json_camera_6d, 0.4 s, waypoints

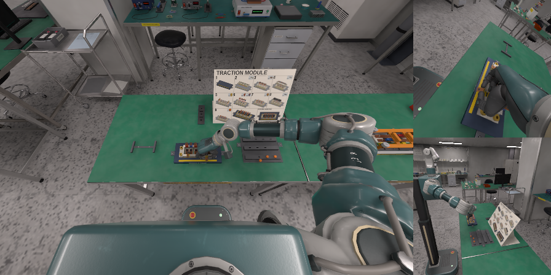R -1 105 684, 4 63 77, -100 1 4, 3, tips 18 34 106, 18 59 109, 6 44 66, -10 42 59, -22 40 53. Base. Head 0 60. Camera 689, 0 -50 -87
{"arm": {"position": [-0.001, 0.105, 0.684], "rotation": [-0.014, 0.774, -0.633, -0.999, 0.012, 0.037], "gripper": 0.003, "thumb": [0.018, 0.034, 0.106], "index": [0.018, 0.059, 0.109], "middle": [0.006, 0.044, 0.066], "ring": [-0.010, 0.042, 0.059], "little": [-0.022, 0.040, 0.053]}, "base": [0.000, 0.000, 0.000], "head": [0.002, 1.050]}

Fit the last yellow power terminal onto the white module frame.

{"arm": {"position": [-0.001, 0.095, 0.688], "rotation": [-0.014, 0.774, -0.633, -0.999, 0.012, 0.036], "gripper": 0.001, "thumb": [0.019, 0.036, 0.104], "index": [0.019, 0.055, 0.106], "middle": [0.006, 0.044, 0.067], "ring": [-0.010, 0.041, 0.060], "little": [-0.021, 0.040, 0.053]}, "base": [0.000, 0.000, 0.000], "head": [0.001, 1.050]}
